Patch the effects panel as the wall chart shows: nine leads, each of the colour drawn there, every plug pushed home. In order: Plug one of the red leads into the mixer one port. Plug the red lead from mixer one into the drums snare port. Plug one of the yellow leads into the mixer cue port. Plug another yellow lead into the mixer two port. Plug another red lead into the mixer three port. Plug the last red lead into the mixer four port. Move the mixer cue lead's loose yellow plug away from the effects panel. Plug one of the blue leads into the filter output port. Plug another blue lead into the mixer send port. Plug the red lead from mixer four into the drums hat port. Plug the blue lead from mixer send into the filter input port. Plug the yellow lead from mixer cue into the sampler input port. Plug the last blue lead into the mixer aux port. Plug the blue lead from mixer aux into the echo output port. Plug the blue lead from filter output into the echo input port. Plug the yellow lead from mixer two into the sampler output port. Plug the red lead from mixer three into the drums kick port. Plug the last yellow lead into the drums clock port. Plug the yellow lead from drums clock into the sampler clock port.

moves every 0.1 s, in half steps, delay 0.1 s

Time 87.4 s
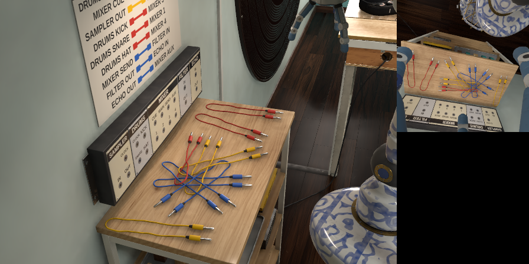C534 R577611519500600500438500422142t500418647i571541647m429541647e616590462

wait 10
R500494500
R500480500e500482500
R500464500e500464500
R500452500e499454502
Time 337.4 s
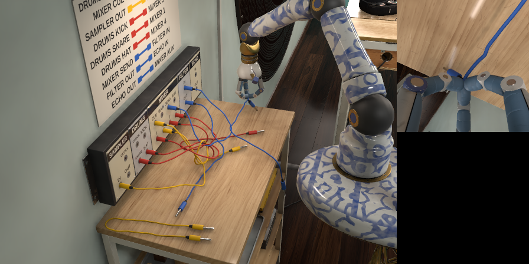C534 R537706612500600500407500536000t500493634i508506634m496504633e587606561

R491514500503508499500i485490487
R490514497500518500500
R488512498500528500500
R488512498500538500500
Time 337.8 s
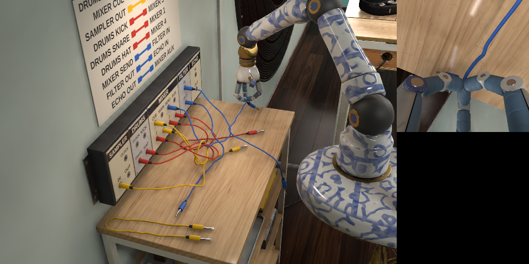C534 R536710612500600500409500542000t500493634i508506634m496504633e585608561

R487512495500542500500
R491514495500542500500
R495516497500542500500
R498518499500540500500
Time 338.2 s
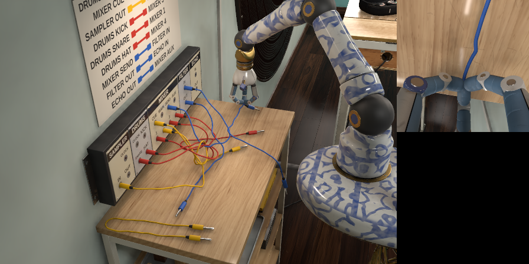C534 R533712612500600500425500566000t500493634i508506634m496504633e581609561

R502520501500532500500
R504520500500524500500
R506522501
R506522501502504501500
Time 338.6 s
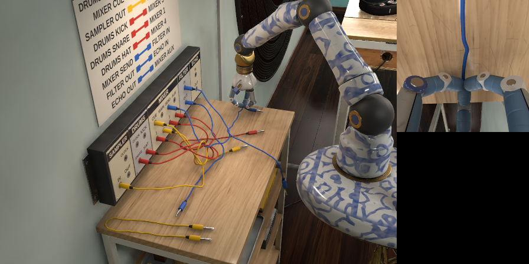C534 R533717612500600500443500582000t500493634i508506634m496504633e578610561

R508522502
R508520502
R506518501
R503514502
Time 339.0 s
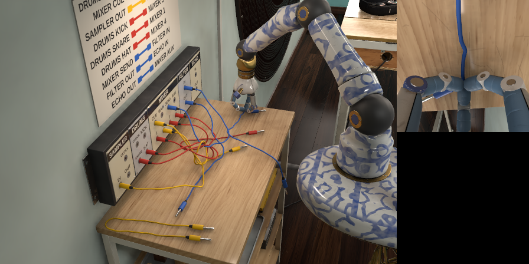C534 R535721612500600500444500583000t500493634i508506634m496504633e578612562

R502510501
R502508501m512492489
hold
hold
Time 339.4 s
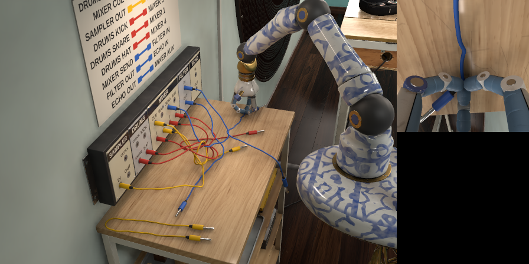C534 R535723612500600501444499583000t500493634i508506634m496504633e578613563

hold
hold
hold
hold
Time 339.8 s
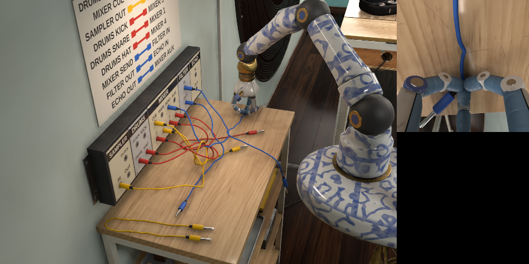C534 R535724612500600501444499583000t500493634i508506634m496504633e578613563

hold
hold
hold
hold
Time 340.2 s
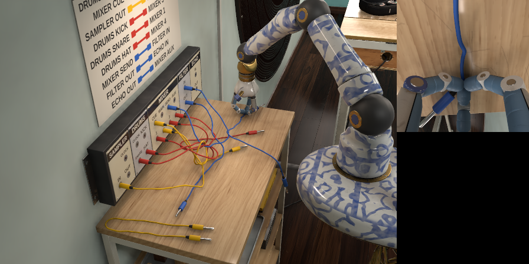C534 R535724612500600501444499583000t500493634i508506634m496504633e578613563

hold
hold
hold
hold
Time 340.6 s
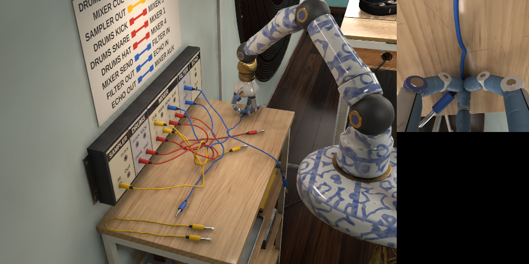C534 R535724612500600501444499583000t500493634i508506634m496504633e578613563

R502502501m511492489
R502504501t500508493i489493491m507494492
R502506501t500499497i498498496m498499497
R500508500t500493498i504501498m492503499
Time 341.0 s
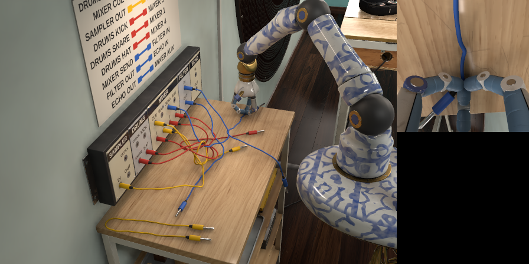C534 R535724612500600501444499583000t500493634i508506634m496504633e578613563

Rt500492499i504502499m491504500
Rt500493500i504502500m491504502
Rt500497501i504502501m491504504
R502500501t500500501i502500500m492504504
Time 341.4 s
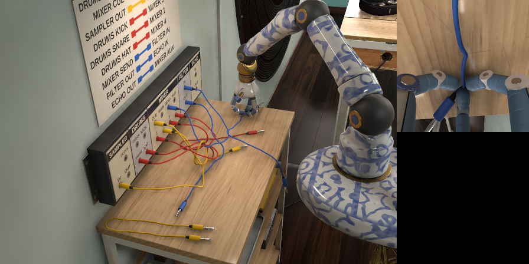C534 R535725612500600500444500583010t500485632i512507632m491505630e578613563

Rt500501500i500500501m493504504
Ri499500500m493503504
Ri499500500m494503505
hold
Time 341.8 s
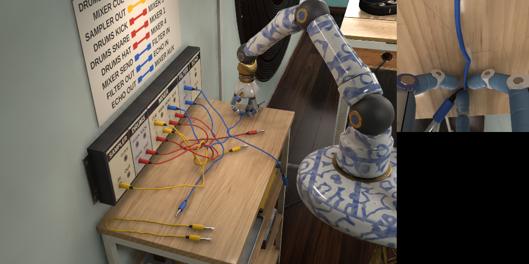C534 R535725612500600501444499583013t500485633i513507633m488507631e578613563

Rm494503505
hold
Rm494503506
Rt500495500i504502500m489506506
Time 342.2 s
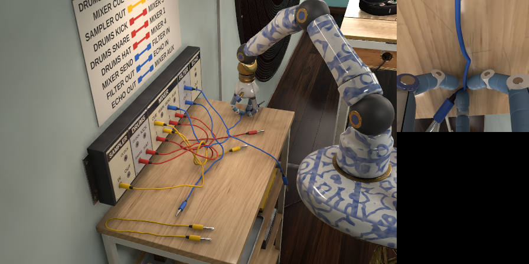C534 R535724612500600501444499583013t500485633i513507633m488507631e578613563

R502500501t500490500i508505500m483510505
R502498501m482511505
R501498503i505503500m483510504
R499498502
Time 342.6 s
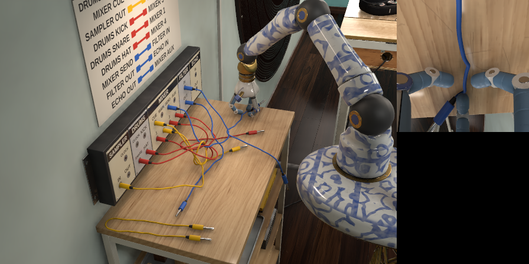C534 R535724612500600501444499583029t500477633i519511633m480511633e578613563

R499496502
R502490501
R502480501m497502501
R504462493m506497499e516480493
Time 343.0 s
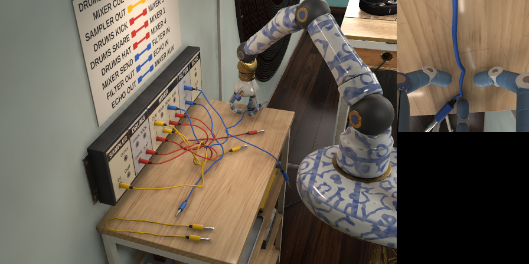C534 R535723612500600501444499583040t500475633i521512633m470517635e578612562

R508438482m509495497
R520424465498504499500m509495497
R526424441498510499500
R533434422498518499500
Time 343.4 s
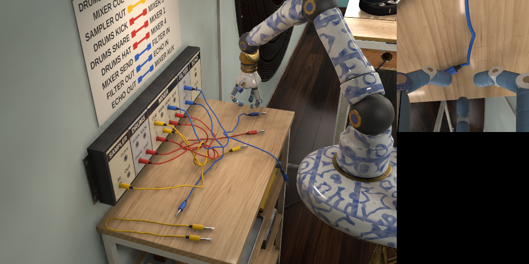C534 R537711609500600501445499583035t500475633i521512633m476514633e582604557

R535446407498528499500
R531460400498536499500
R525472395498544499500
R521482390497546501500
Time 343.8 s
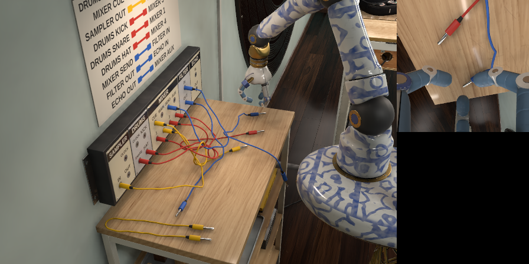C534 R544700591500600501461499592033t500475633i521512633m479512632e588590541

R516488387497548501500
R509494388498548499500
R501498388497546498500
R497502392497544498500
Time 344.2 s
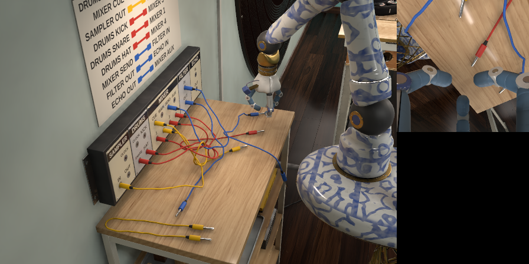C534 R547697568499600501493499600033t500475633i521512633m479512632e591581524

R493504406498542499500
R491504426498534499500
R491504451497524501500
R495502472497514501500
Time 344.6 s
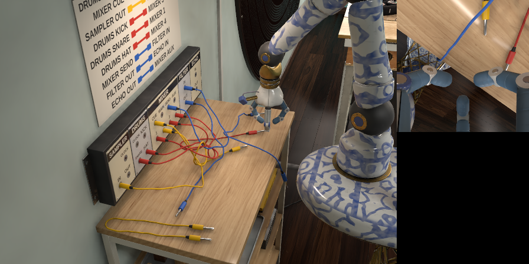C534 R546698549500600501522499598033t500475633i521512633m479512632e593578514

hold
hold
hold
hold
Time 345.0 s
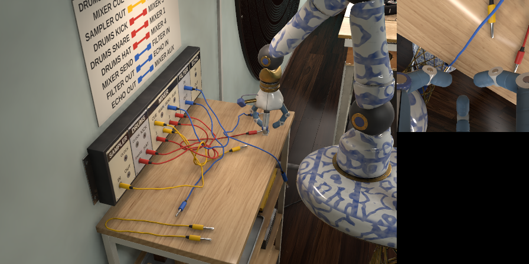C534 R546698545500600500528500596033t500475633i521512633m479512632e593578513

hold
hold
hold
R502510497502502505500t500503500i498498500m503498500
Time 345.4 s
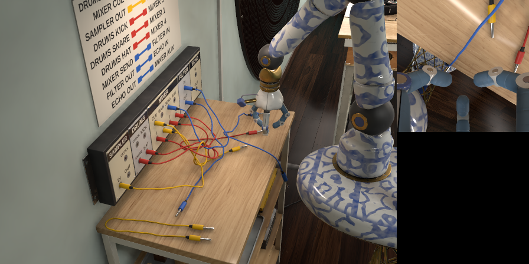C534 R546698545500600500528500596033t500475633i521512633m479512632e593578513

R505522491504504514500t500502498i495496497m505497497
R510540487508506526500t500501500i498499500m501499500
R510544487510508531500t500501499i498499499m502499499
R508528493509506521500t500506498i492496496m508495496
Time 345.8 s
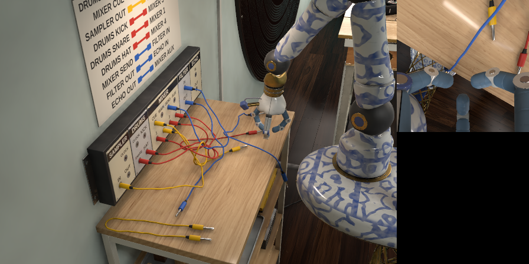C534 R546703544491600502530500595026t500477632i518510631m482510631e594578512

Rt500501500i499499500m501500500
R500500500t500499502i503502502m498501502
Rt500498502i505503503
R498502499
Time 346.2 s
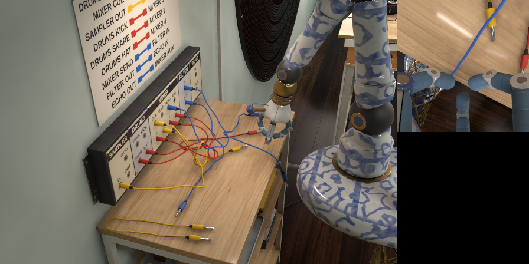C534 R547706543481598507533500595022t500479632i516509631m484509631e595577512

R497508498498502496500
R495518497495506493500
R492532498495508488500
R492542498495510485500e450520543
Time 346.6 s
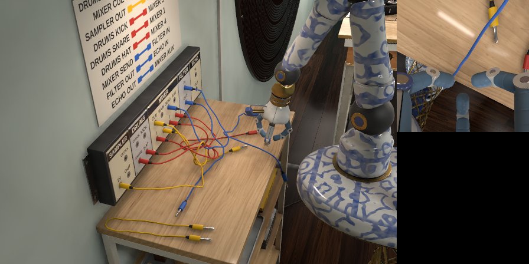C534 R546708542484599505534501594026t500479633i518511633m482510632e593578514

R492542498495508488500
R496538500
R497528501
R498518499
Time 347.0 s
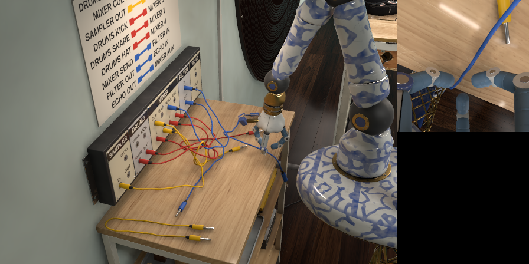C534 R545717542492600503539501592026t500479633i518511633m482510632e583582522

hold
hold
hold
R500502500t500506500i496498500m504498500
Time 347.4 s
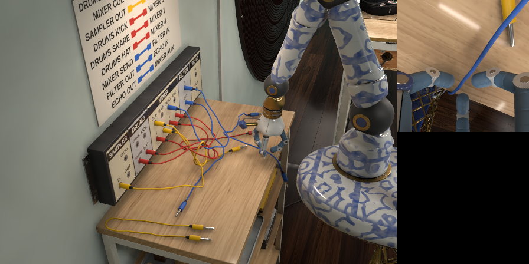C534 R545719542492600503539500592026t500479633i518511633m482510632e581584523

hold
Rt500505500i496497500m504498500
Rt500504500i496497500m504498500
Rt500504500i496497500m504498500
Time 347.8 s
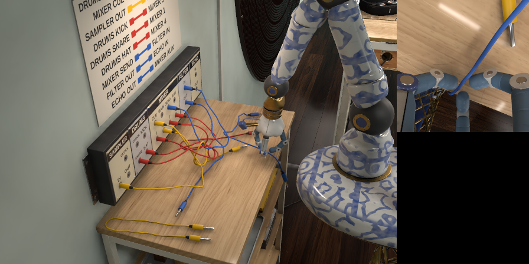C534 R545720542492600503539500592017t500484633i515509633m486508632e580584524

Rt500504500i495498500m504497500
Rt500504500i495498500m504497500
Rt500504500i495498500m504497500
Rt500505500i495497500m505497500
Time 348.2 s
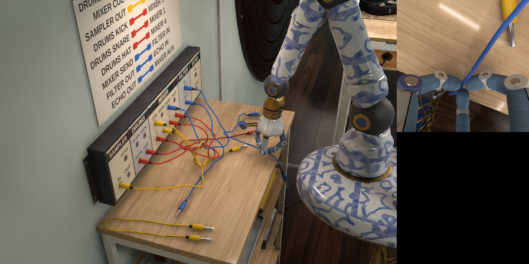C534 R545720542492600503539500592007t500489633i510506633m490506633e580584524

Rt500506499i495497499m506497499
Rt500502499i498499499m507496498
Rt500504497i495496496m506497495
R501494498t500508494i490494492m510494491
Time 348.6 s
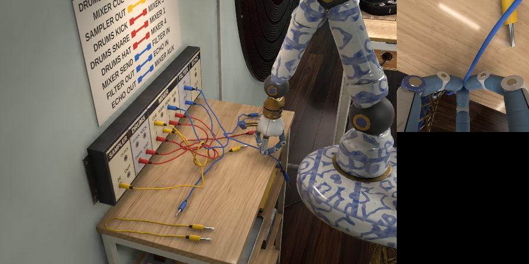C534 R545720542492600503539500592004t500491635i509506635m491505636e580584524

R501484498t500511492i486492489m514492487
R499468497
R499456497
R500446496
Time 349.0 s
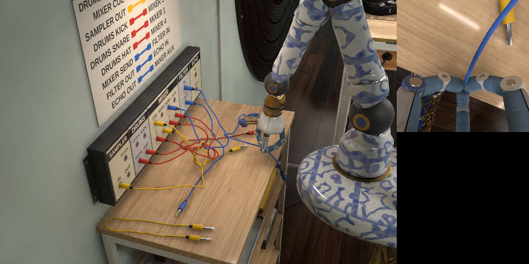C534 R545716542492600503539500592000t500493633i506505633m492505635e583582521

R498442495
R497440494500502500500
R495440493498506499500
R493440492498512496500
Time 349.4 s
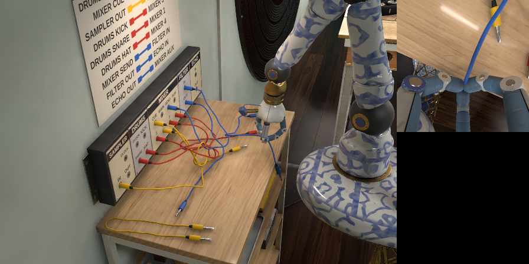C534 R545704541492600503540500592000t500493633i506505633m492505634e593578512

R489440491498518496500
R483442490498524496500
R479446488498526496500
R472452484497526494500
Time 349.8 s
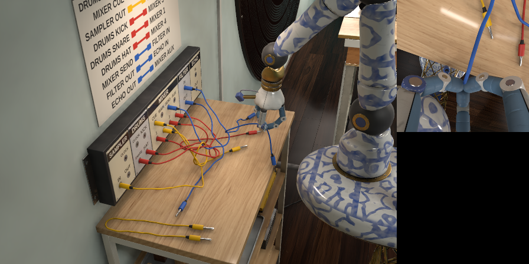C534 R543692538494600503551500586000t500493633i506505633m492505634e599576505

R463458481496526495500
R455470479496526495500
R450482479498526496500
R452494480498524496500
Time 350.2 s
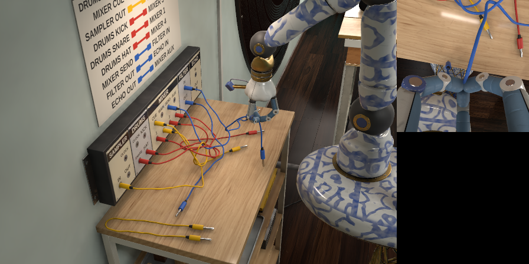C534 R536683534498600502566500575000t500493633i506505633m492505634e599576504

R460502482497522498500
R473504487497516501500
R483504493497510501500
hold
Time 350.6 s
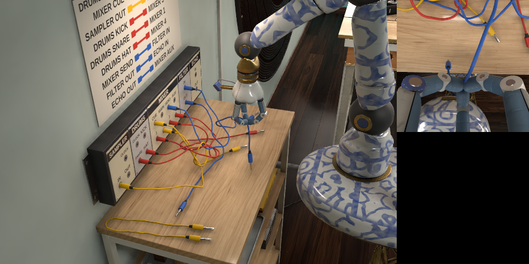C534 R528683531500600500577500564001t500493633i507505633m492505634e593577507

R497500501500500500500
hold
hold
hold
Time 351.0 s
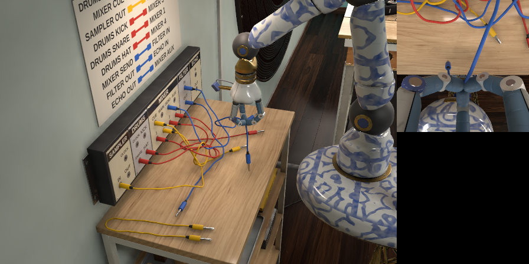C534 R526683530500600500578500563001t500493633i507505633m492505634e592577508

hold
hold
hold
hold
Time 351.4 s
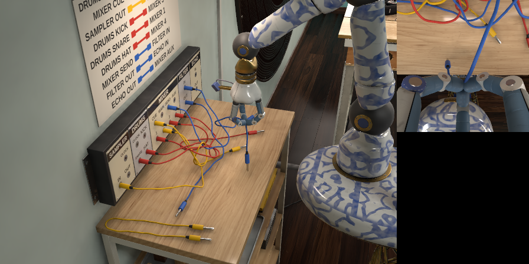C534 R526683530500600500578500563001t500493633i507505633m492505634e592577508

hold
hold
hold
hold
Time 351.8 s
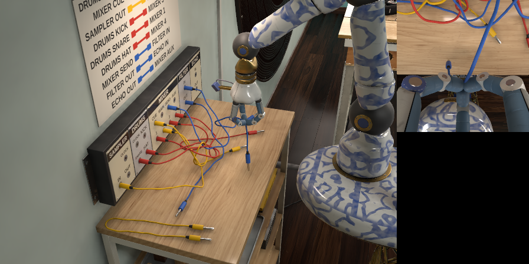C534 R526683530500600500578500563001t500493633i507505633m492505634e592577508

hold
hold
hold
hold
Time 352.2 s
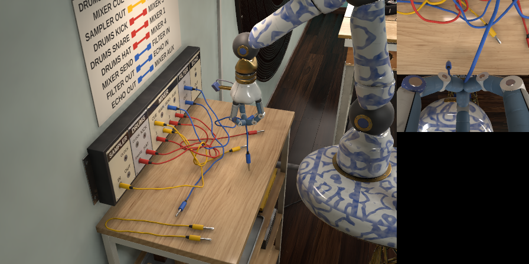C534 R526683530500600500578500563001t500493633i507505633m492505634e592577508

hold
hold
R496500495500502500500
R491502488500504500500
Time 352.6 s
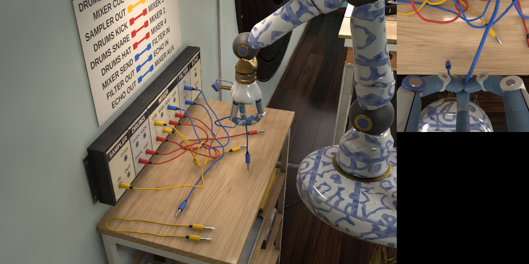C534 R526683530500600500578500563001t500493633i507505633m492505634e592577508

R484504479500506500500
R479504472500508500500
R473506466500510500500
R471508463500510500500
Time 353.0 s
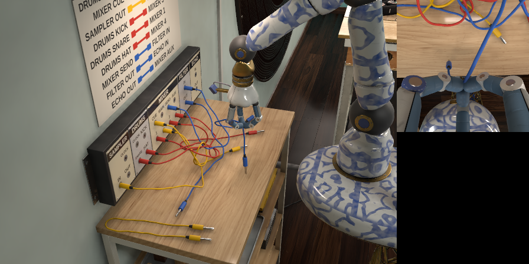C534 R524683526500600500580500560001t500493633i507505633m492505634e590578508

R470510460499510502500
R473510459499510502500
R476512461500508500500
R480512466500506500500
